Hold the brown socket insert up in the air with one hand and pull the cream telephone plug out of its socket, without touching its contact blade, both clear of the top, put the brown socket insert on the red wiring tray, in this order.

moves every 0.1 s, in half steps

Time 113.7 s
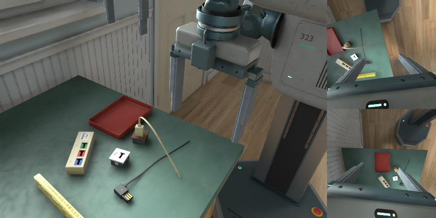C536 R474566441500600500575500434128e510500518 L522579347500600500575500434128e601526321

R504498501 L504498501500500500497
R503500497500502500500 L503498501503498501500
R502504495501504497493 L501500502504496501491
R500512487502508495500 L498502505511492501500
R497520480503512490492 L496506508517488501488
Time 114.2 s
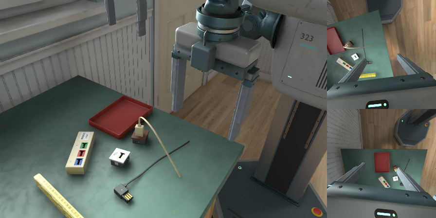C536 R474567440502600501573499432113e510500517 L521579348500600504577502437105e601526320

R494532470504516486500 L493510511526482502500
R493542460505522484492 L492510513532478502488
R491550455506526481500 L490512514537474502500
R491554450506528479491 L489512517539474502488
R492556452507530478500 L489512518539474504500
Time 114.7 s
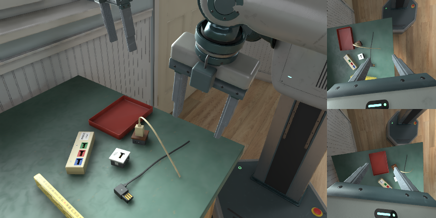C536 R472576432514599503562494422096e503499504 L519582350497597524586515451081e602534315

R494558451507530478491e446534428 L487512519539474504487
R494560451507530477500e443544433 L489512518539472504500
R496560451505530477491e443552439 L489512518540472501488
R497562453505532477500e448554440 L489512518539472502500
R499562454507532478492e448564446 L489514517539474502489
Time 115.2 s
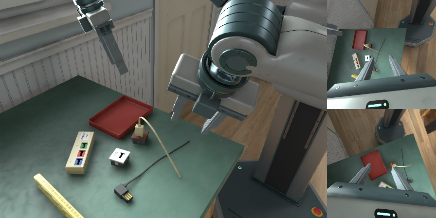C536 R470590421533594504540490409070e493507491 L515585355487585551593528477045e606545308

R502562455507530477500e450566447 L489512517539474504500
R504562454507530477495e457560447 L489512517541472503491
R506564456505530477500e460562450 L489512517541472503500
R509564457506532479497e460568457 L491512516539472504497
R512566460507532478500e465566459 L491514518539474504500
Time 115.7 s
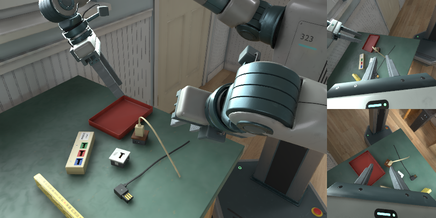C536 R470604412549587500517490402062e484520481 L512588358473568569594533505033e613559302

R512566462507532478500 L489512518539474504500
R517568464507530477500 L489512518541474503500
R520568466505530477500 L489512517540472501500
R524566471505530477500 L489512517540472501500
R527564474506530479500 L489512517539472502500
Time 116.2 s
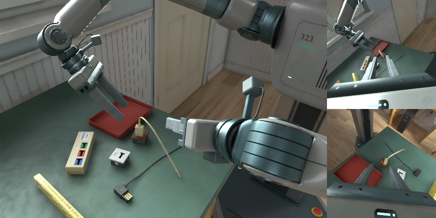C536 R473617405561579493496494400062e479531474 L510591361460548578591529529033e620574297

R527558480506528481500 L491512516537474502500
R526548483505524484500 L493510515533478504500
R521536488504518488500 L494506513527482504500
R517524494503512490500 L496504508520488502500
R512514498 L498502505511492502500
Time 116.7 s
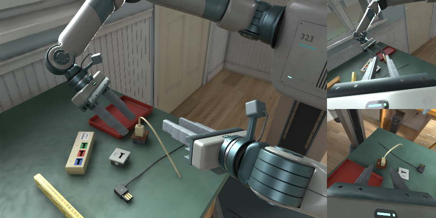C536 R478627402568572485480500402062e476539473 L507593364447530579585522548033e626587296

L501500502
R504500499500502500500
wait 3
R503498501
hold
R505496502 L505496502
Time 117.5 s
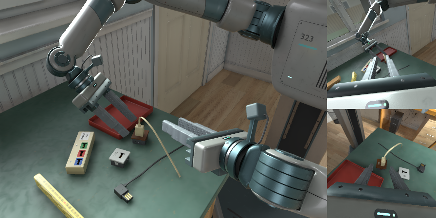C536 R478628401569571485478500402062e476539473 L507594364445528579584521550033e627588296

hold
hold
L504498501
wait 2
R504500501
R508504499
R514510497
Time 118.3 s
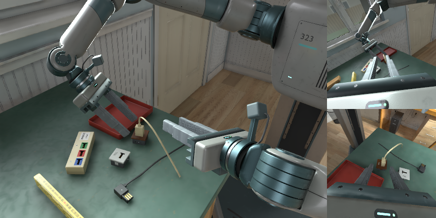C536 R479628402569571484478500402062e476539473 L508594365445528579584521550033e627588296

R520516495
R525524494
R527530493
R528530495
R526526495
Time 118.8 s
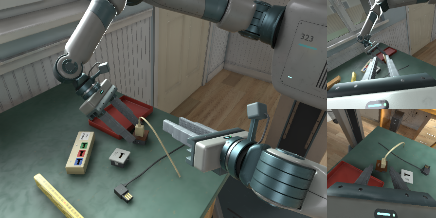C536 R483634400569571485478500402062e476541472 L508594364445528579584521550033e627588296

R520518495498500501500
R514512497
hold
hold
R504498499500500500500
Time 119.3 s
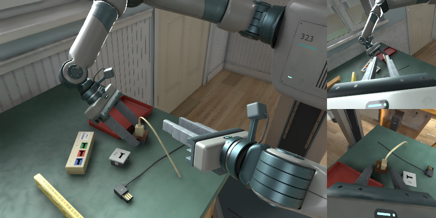C536 R485637400569571484478500402062e476542472 L508594365445528579584521550033e627588296

R504498499500500500460
R502498499500500500460
R503498501500500500460
R503496501500500500490
R503496501500500500490
R503496501500500500490
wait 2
R502498499
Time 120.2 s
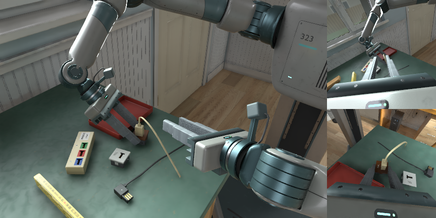C536 R485637400569570484478500402044e476542472 L508594365445528579584521550033e627588296

hold
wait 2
R504490501 L501498502502500499500
R504482501 L499500503504498501500
R503468501500504500500 L494504508508494499500
R502458499500510500500 L489506512513490500500
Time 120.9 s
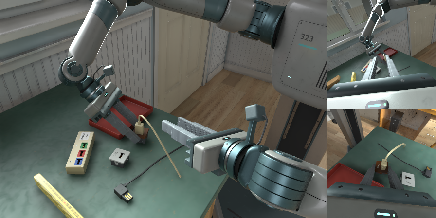C536 R485634400569571483477500403044e476541473 L507594365444526579583519553033e627590296

R499444498500518500500 L485508518517488501500
R499436496500526500500 L480510522522486501500
R495430491500534500500 L475514525526482502500
R494432487500540500500e512484568 L474516528528480503500
R487436481500544500500e512492566 L474516528528480503500
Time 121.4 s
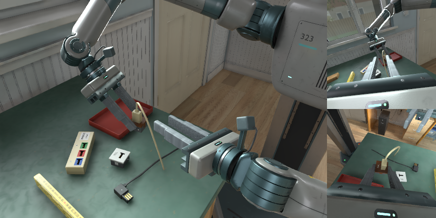C536 R484621398563571469456500410044e478535484 L501597370435512575576510564033e627599299

R482442477500544500500e511500562 L475514525526482502500
R478450474500540500500e508506548 L478512522523484500500
R480458473500536500500 L482510517520486502500
R484470478500526500500 L489508512515490501500
R490480484498518501500 L492502509509494501500
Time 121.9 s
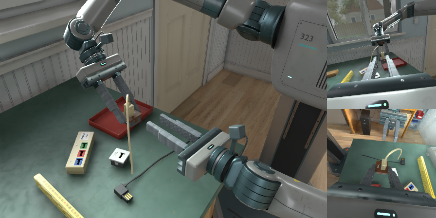C536 R480612393553571454435500424044e481535495 L497600374428501569569501572033e627609303

R495488491498510501500 L498500505504496501500
hold
hold
hold
hold
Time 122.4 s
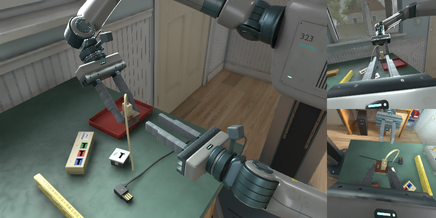C536 R479612392552571452432500426044e481534496 L496600374427500568568500573033e627610304

L498496507
L490496514
L476496527
L462498538
L450496551501500502500e439494533
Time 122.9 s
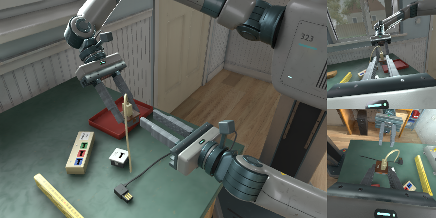C536 R479612392552571452432499426044e481534496 L491600379427500568568500573033e623610306

L442498558e429494541
L441496562
L443496557
L453496548
L464498538500498500500
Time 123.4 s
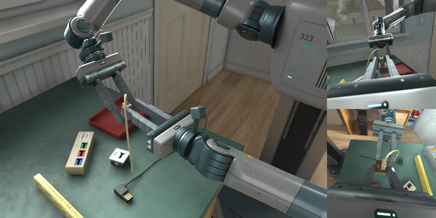C536 R479612392552571452432500426044e481534496 L479600390427499568568500573033e609608314

L476498527
L485498518
hold
L499496503
hold
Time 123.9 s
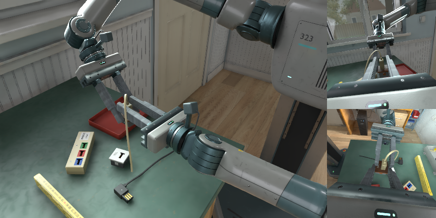C536 R479612392552571452432500426044e481534496 L476600393426499568568500574033e605608317

L502496499500500500467
hold
hold
L504498501
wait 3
L503494501
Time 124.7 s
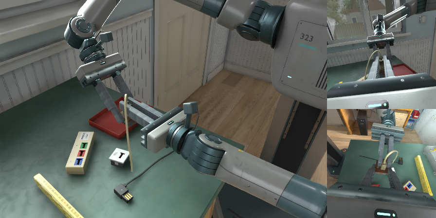C536 R479612392552571452432500426044e481534496 L476600393426499568568500574015e605608317

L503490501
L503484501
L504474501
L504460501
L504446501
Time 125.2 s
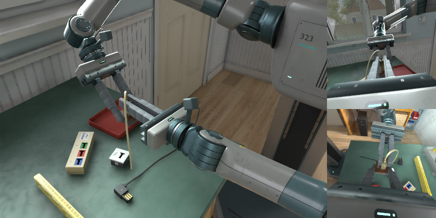C536 R479611392552570451432499426044e481534496 L476597393426500568568500574015e605605316

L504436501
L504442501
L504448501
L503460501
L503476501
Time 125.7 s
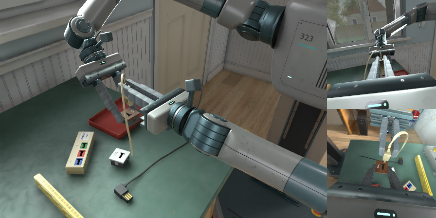C536 R479612392552571452432500426044e481534496 L476586393426500568568500574015e603595313

hold
hold
hold
hold
hold
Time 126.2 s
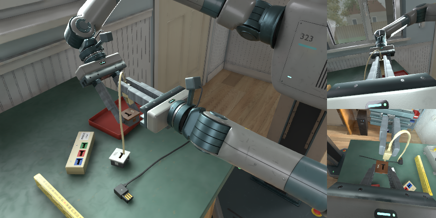C536 R479612392552571452432500426044e481534496 L476585393426499568568500574015e603594313

hold
hold
hold
hold
hold
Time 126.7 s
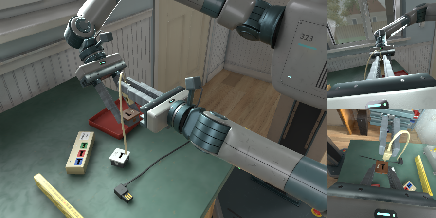C536 R479612392552571452432499426044e481534496 L476585393426499568568500574015e603594313

hold
hold
R501498504 L509500497497500497500
R501498510 L516502492494500494500
R498498518503498501500 L528508488487500487500
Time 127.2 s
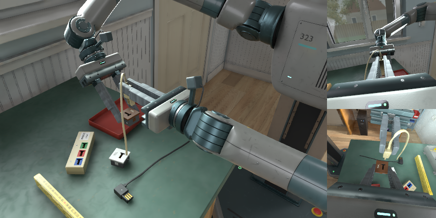C536 R479612393552571452432500426044e481534497 L478585393426502568568500574015e604592312

R496498527 L539516485481500481500
R492498539503496503500 L550528479474500473500
R491500547503494503500 L557538476468500469500
R488504559504492505500 L559544476467500465500
R485506567504492505500 L562550477466500461500
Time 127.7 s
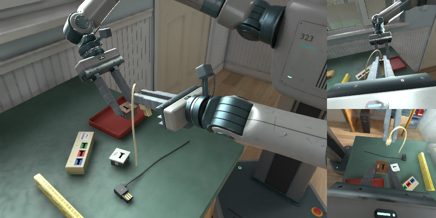C536 R477612401552573455435500424044e482535501 L486592389429526565568501574015e609563304

R482510572504492507500 L560552477466500461500
R483516573506492506500 L561554479464500462500
R484522571506490506500 L559556480464500464500
R483528569506490504500 L557558481464500464500
R485534562504490505500 L555560481464500464500
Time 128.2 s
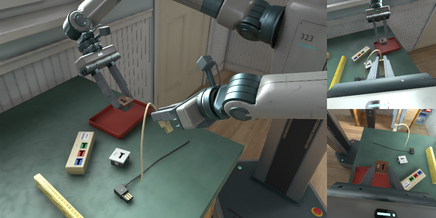C536 R472616415551576460439500420044e484539509 L498603385440558555568500574015e609533311

R487540555504492505500 L553560482464500462500
R490544546504492505500 L554560484466500461500
R494542538504494505500 L552562484466500463500
R496538527506494504500 L550564485464500464500
R498532520 L548564486464500464500
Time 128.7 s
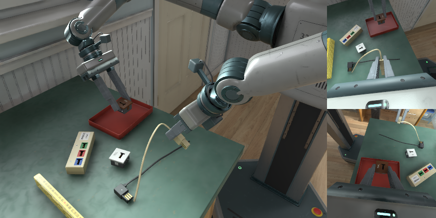C536 R470626425551579466444500417044e484543512 L510618382462585535568500573015e602517325

R500524513503496503500 L542566488464500464500
R501516508 L539566489467500465500
L533564491468500467500
L527556493471500472500e445520563
L520544495478500478500e457528540
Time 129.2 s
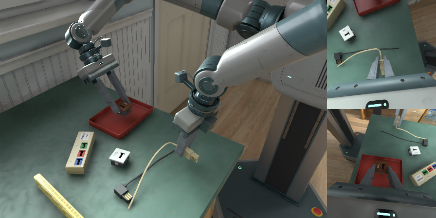C536 R469629426551580467445500416044e484543512 L516632380484598514568500573015e591514342

R504498499 L512530498485500486500e469530521
L508516497493500492500e480522511
L504506501497500497500e489514504
Le494508502
hold
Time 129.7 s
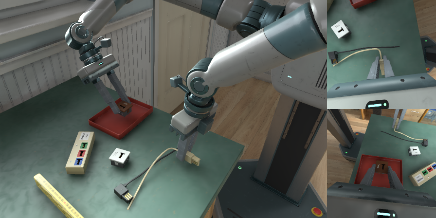C536 R469629426551580467445500416044e484543511 L517635379489599510568500573015e587517345

hold
hold
R503502501 L503500501
R503506501 L503504501e495520487
R503514501 L503510501e494528483
R501520502498500501500 L502514499e493532479
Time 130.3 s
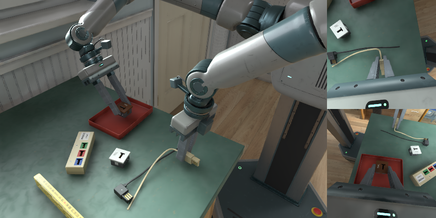C536 R469631426551580467445500416044e483544511 L517636380489599510568500573015e587519344

R501524502 L502516499e494530483
R501522502 L502516499e494530483
R503516501 L504514501e495528485
R503510501 Le495526485
hold
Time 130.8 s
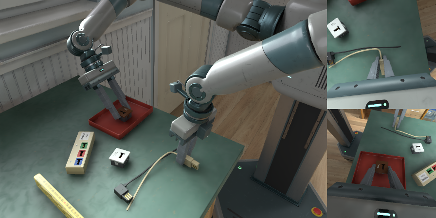C536 R469635426551579466445500416044e483545511 L517639379489599510568500573015e587523340

hold
hold
hold
R504498499500500500518 L503502501500500500517
hold
hold
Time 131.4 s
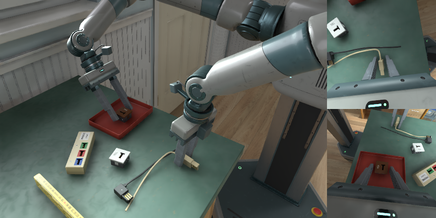C536 R469636426551579466445500416062e483545510 L517639379489599510568500573032e587524339

L502498499
R501492502 L502494499
R499486504 L502486499
R494472506 L502470499e507506485
R489454510 L503450501e514500478
